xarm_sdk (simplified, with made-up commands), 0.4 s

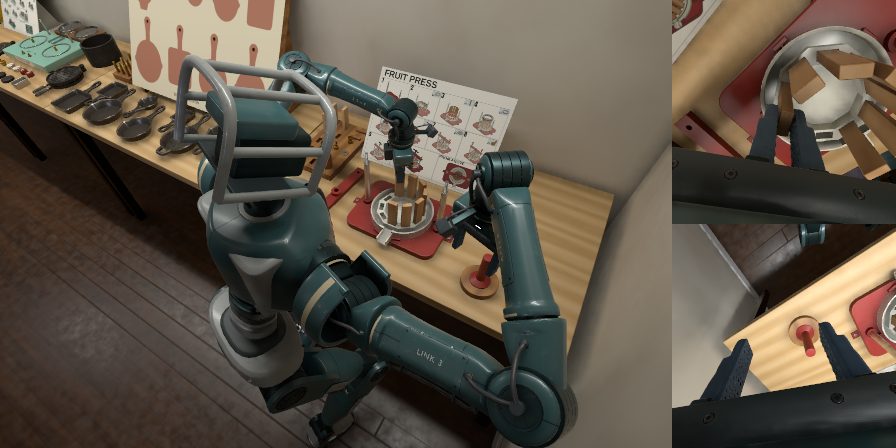R 288 -299 293, 1 1 -100, 0 100 1, 69. L 456 75 121, 1 0 -100, -56 -83 0, 14. Base. Camera -122 -503 896, 33 55 -77, 80 -59 -8
right.set_servo_cartesian([287.6, -298.8, 293.5, 179.4, 0.4, -179.8])
right.set_gripper_position(530)
left.set_servo_cartesian([455.8, 75.4, 121.1, -180.0, -0.5, -34.1])
left.set_gripper_position(109)
base.move(0.0, 0.0, 0.0)

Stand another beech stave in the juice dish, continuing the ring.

right.set_servo_cartesian([287.7, -298.8, 293.5, 179.4, 0.4, -179.8])
left.set_servo_cartesian([455.8, 75.3, 125.9, -180.1, -0.5, -34.1])
left.set_gripper_position(199)
base.move(-0.1, -0.1, 0.0)
